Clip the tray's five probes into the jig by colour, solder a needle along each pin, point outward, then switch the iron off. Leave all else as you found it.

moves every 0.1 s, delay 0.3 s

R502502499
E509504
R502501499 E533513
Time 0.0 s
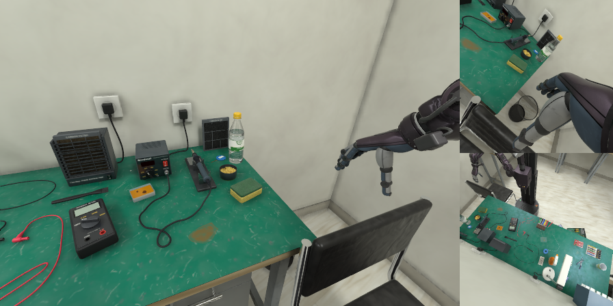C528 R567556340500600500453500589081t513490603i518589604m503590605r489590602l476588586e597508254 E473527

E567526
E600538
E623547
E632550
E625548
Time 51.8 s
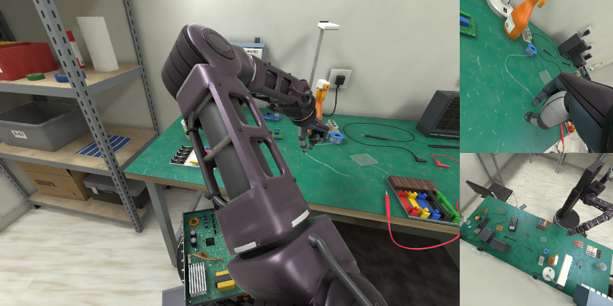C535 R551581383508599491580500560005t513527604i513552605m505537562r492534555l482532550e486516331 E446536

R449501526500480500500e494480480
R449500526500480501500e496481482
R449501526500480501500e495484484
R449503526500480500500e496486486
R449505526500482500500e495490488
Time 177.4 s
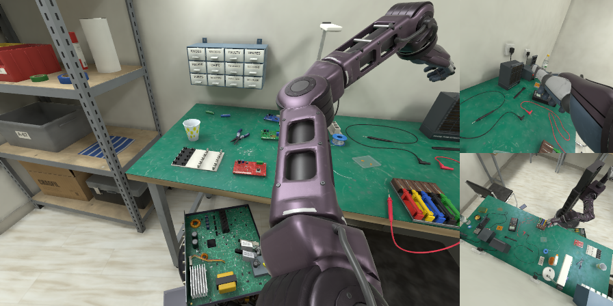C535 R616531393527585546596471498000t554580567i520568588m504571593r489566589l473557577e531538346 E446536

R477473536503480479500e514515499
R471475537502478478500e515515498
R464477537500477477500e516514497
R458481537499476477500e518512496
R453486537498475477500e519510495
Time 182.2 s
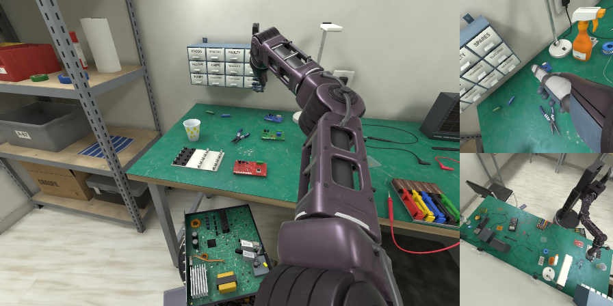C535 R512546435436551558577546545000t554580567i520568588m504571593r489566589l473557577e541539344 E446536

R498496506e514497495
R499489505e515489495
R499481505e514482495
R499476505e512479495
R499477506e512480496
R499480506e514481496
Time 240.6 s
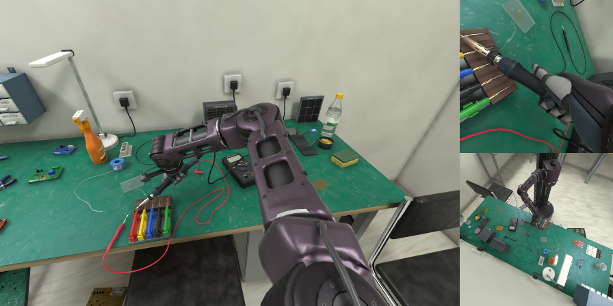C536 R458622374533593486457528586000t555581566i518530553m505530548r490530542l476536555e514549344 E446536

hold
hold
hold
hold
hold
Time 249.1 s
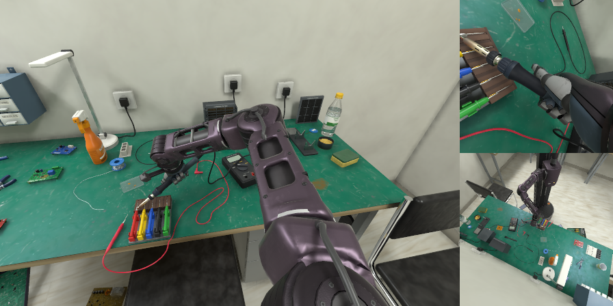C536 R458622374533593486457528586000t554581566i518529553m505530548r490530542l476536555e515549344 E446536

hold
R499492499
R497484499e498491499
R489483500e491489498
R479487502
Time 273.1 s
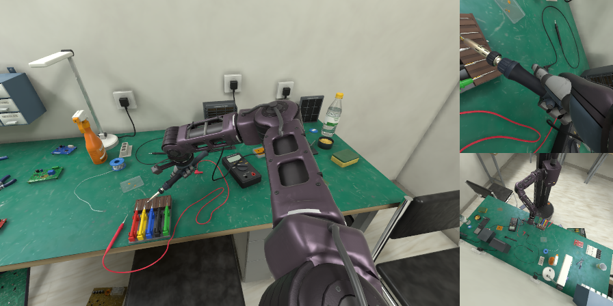C536 R463616376534593486457528586000t554581566i518529554m505530548r490530542l476536555e517547343 E446536

R450499498
R451500498
R460504498
R470510498
R480518499
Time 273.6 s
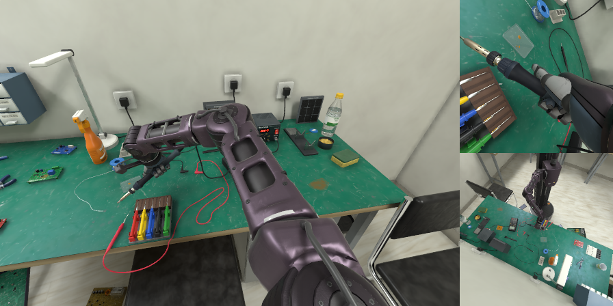C536 R440616375534593486458529586000t554581566i518529554m505530548r490530542l476536555e497549341 E446536

R487522499
R494520499
R498514499
R500507501
R500502504
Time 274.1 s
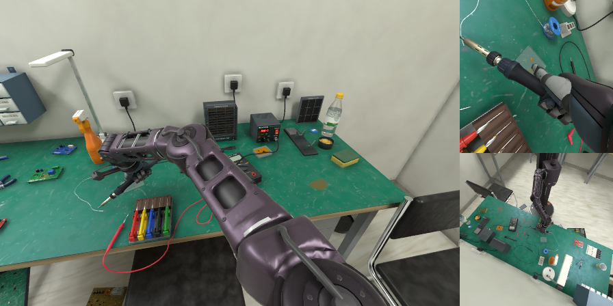C536 R426625375534593486458529586000t554581566i518529554m505530548r490530542l476536555e480558333 E446536

R500500505
R500499504
R501499503
R501499502
R500499501
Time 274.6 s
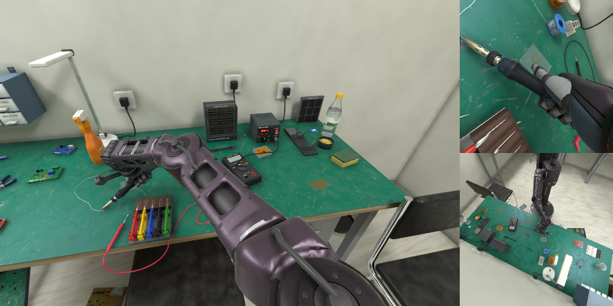C536 R425628377534593486457529586000t554581566i518529553m505530548r490530542l476536555e478560333 E446536

R500499501
hold
R500497499
R500489499
R501481499e504484502
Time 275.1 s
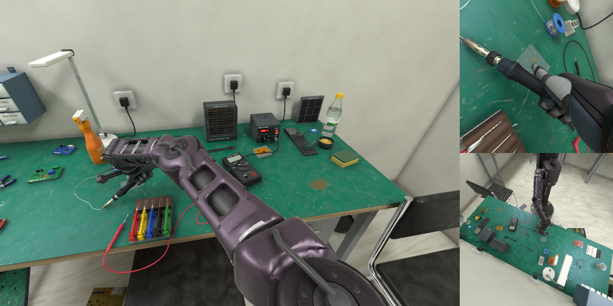C536 R425628378534593486457529586000t555581566i518529553m505530548r490530542l476536555e478561332 E446536

R505475498e509480507
R511474498e516480510
R524480498e531482516
R537488498e543483519
R546495497e551486518
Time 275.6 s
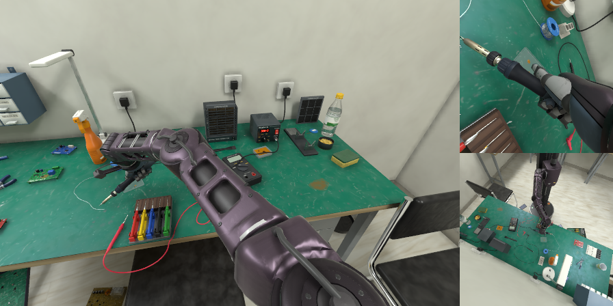C536 R427620378534593486457528586000t554581566i518529554m505530548r490530542l476536555e482554334 E446536

R549498496e552489514
R550499496e551493511
R550499496e552496507
R549499497e549499504
R545500497e544501501
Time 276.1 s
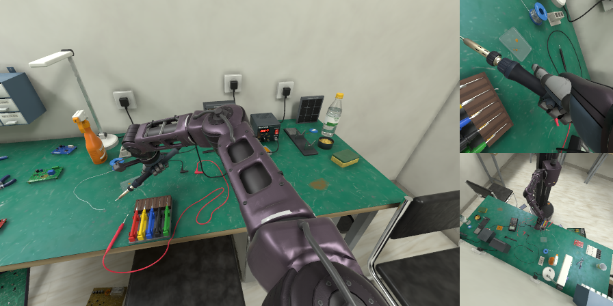C536 R444616378534593487457528586000t554581566i518529554m505530548r490530542l476536555e501548341 E446536

R533501497e533501499
R521502497
R509502498
hold
hold
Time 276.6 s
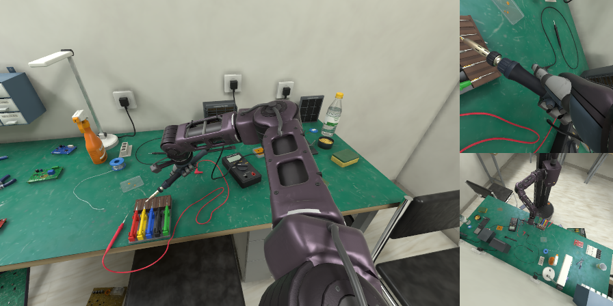C536 R467617376534593486457528586000t554581566i518529554m505530548r490530542l476536555e525547343 E446536

R500499499
hold
R500502499
R500508499
R500511499
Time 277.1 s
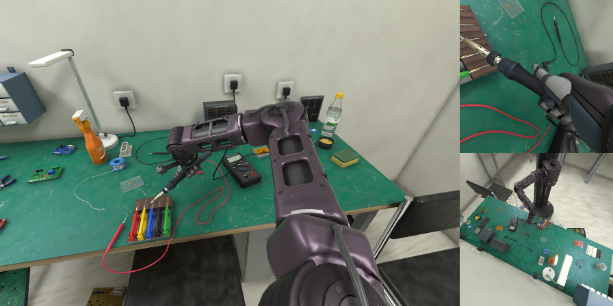C536 R469617376534593486457528586000t554581566i518529554m505530548r490530542l476536555e526547343 E446536

R500511499
R500507499
R500504498
hold
hold
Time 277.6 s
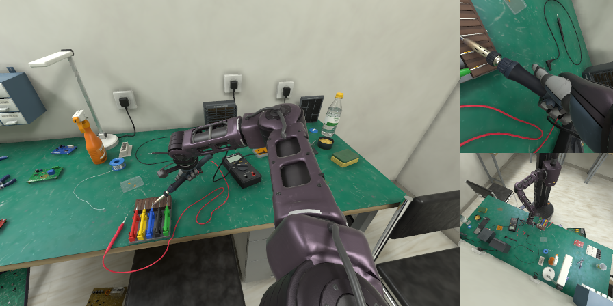C536 R469622376534593486458528586000t554581566i518529553m505530548r490530542l476536555e525549343 E446536

hold
hold
hold
hold
hold
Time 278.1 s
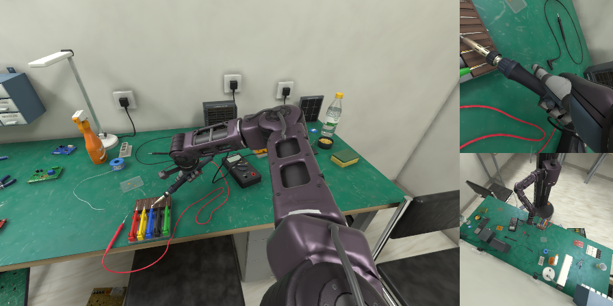C536 R469622376533593486457528586000t554581566i518529553m505530548r490530542l476536555e525550343 E446536

hold
hold
hold
hold
hold
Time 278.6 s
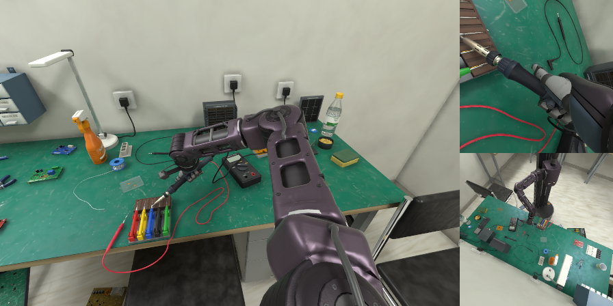C536 R469622376533593486457528586000t554581566i518529553m505530548r490530542l476536555e525549343 E446536

hold
hold
hold
hold
R499492499
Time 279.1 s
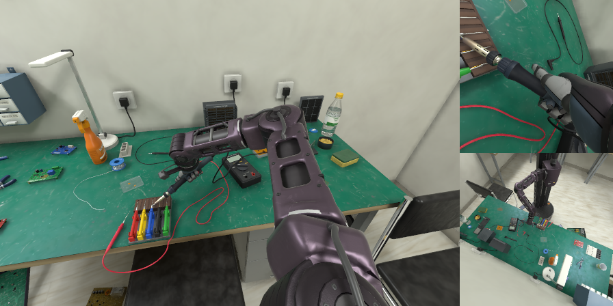C536 R469622376533593486457528586000t554581566i518529553m505530548r490530542l476536555e525549343 E446536

R497484499
R488483500
R478487501
R465493502
R455497502e453498499
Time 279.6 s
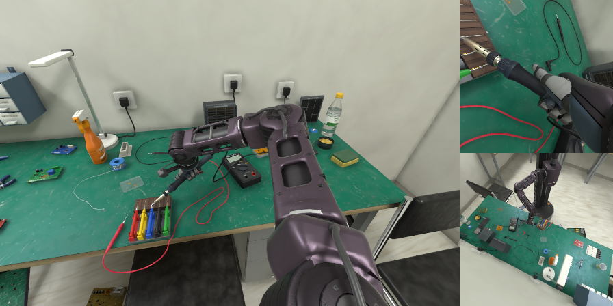C536 R469619376533593486457528586000t554581566i518529554m505530548r490530542l476536555e526549343 E446536

R450499502e448501496
R450499503e449504492
R451499503e447509489
R452500503e449511484
R459504502
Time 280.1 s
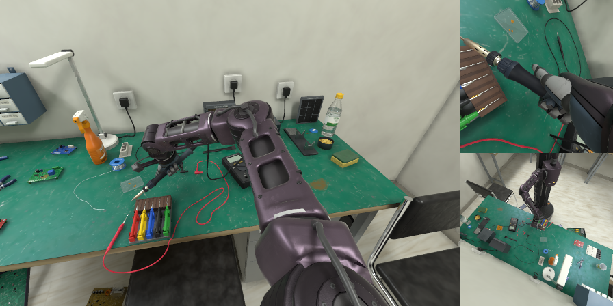C536 R451617378534593486458529586000t554581566i518529554m505530548r490530542l476536555e507548343 E446536

R469510501
R481518501
R489523500
R494520500
R497514499
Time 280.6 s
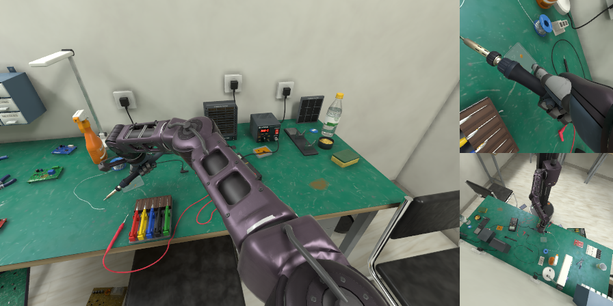C536 R429618379534593485458529586000t554581566i518529554m505530548r490530542l476536555e483554335 E446536

R499507496
R501502494
R501499493
R501499494
R501499494
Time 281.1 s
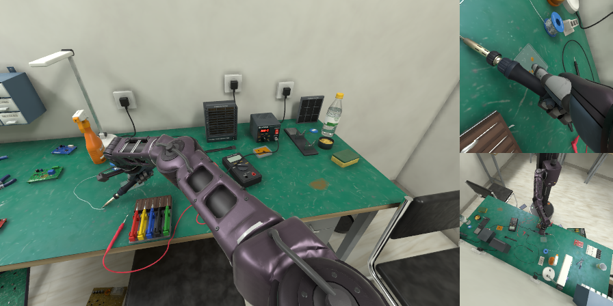C536 R426627379534593486458529586000t554581566i518529553m505530548r490530542l476536555e477561331 E446536

R501499495
hold
R500500498
R500500498
R500498498
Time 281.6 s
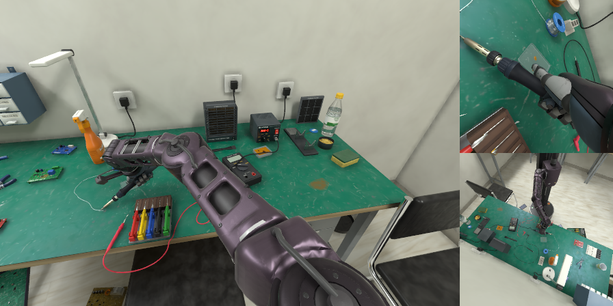C536 R426627377534593486458528586000t554581566i518529553m505530548r490530542l476536555e479560333 E446536

R501489498
R502479498
R506473499
R514473499e517477509
R529481500e532479515
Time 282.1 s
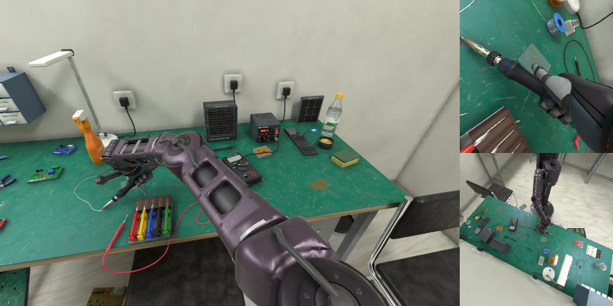C536 R426625376534593486458528586000t554581566i518529554m505530548r490530542l476536555e481557334 E446536

R543490500e546484518
R551497500e552490517
R553499500e554491512
R553499500
R554499500
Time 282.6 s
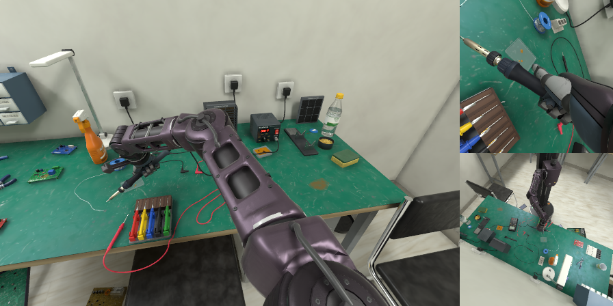C536 R439616377534593487457528586000t554581566i518529554m505530548r490530542l476536555e499548341 E446536

R553499500
R549499499
R537501499
R523502499
R511502500
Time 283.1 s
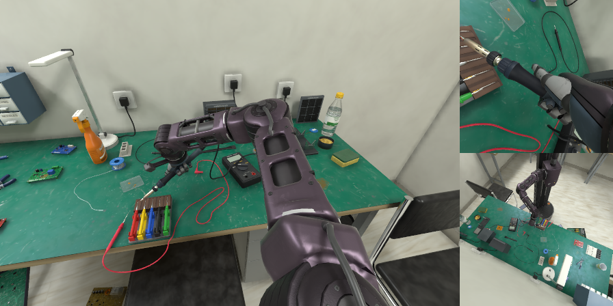C536 R463616378534593486457528586000t554581566i518529554m505530548r490530542l476536555e520547343 E446536

hold
hold
hold
R499505497
R498510497
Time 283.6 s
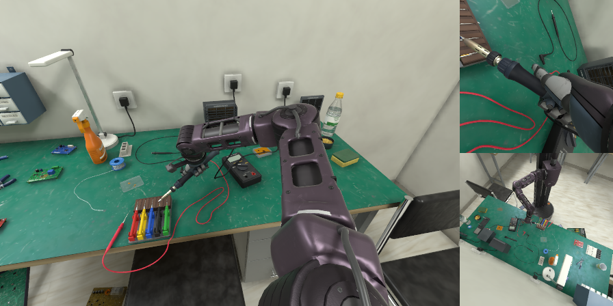C536 R475617378534593486457528586000t554581566i518529554m505530548r490530542l476536555e531548342 E446536

R498512497
R499510498
R500505499
hold
hold
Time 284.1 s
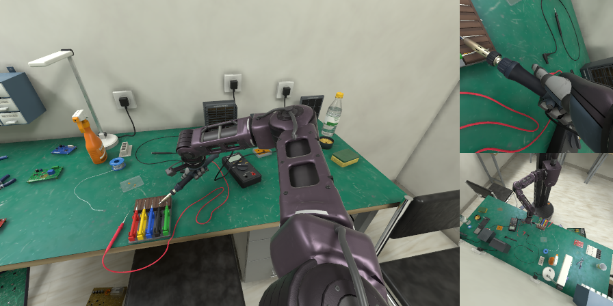C536 R474620377534593486458529586000t554581566i518529554m505530548r490530542l476536555e530549343 E446536

hold
hold
hold
hold
hold
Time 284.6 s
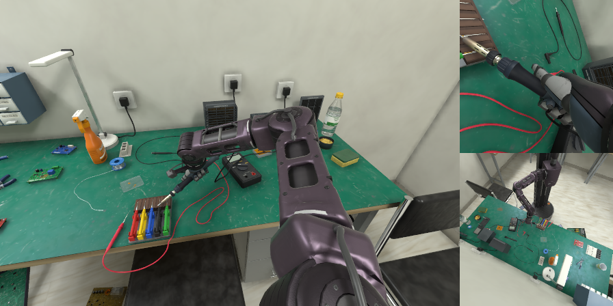C536 R474622377533593486457528586000t555581566i518529553m505530548r490530542l476536555e530550343 E446536

hold
hold
hold
hold
hold
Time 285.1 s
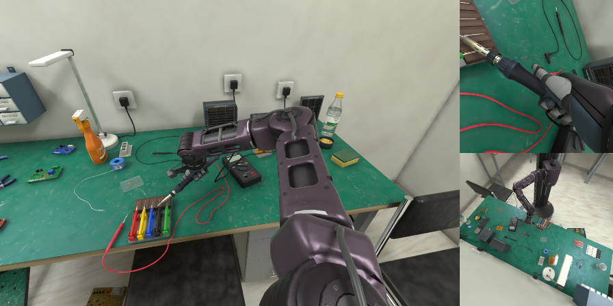C536 R474622377533593486457528586000t555581566i518529553m505530548r490530542l476536555e530550343 E446536

hold
hold
hold
hold
hold
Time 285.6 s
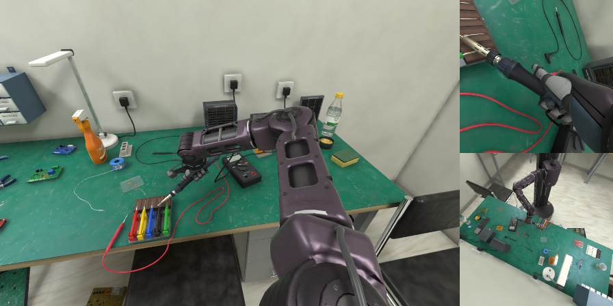C536 R474622377533593486457528586000t555581566i518529553m505530548r490530542l476536555e530550343 E446536

hold
hold
hold
hold
hold
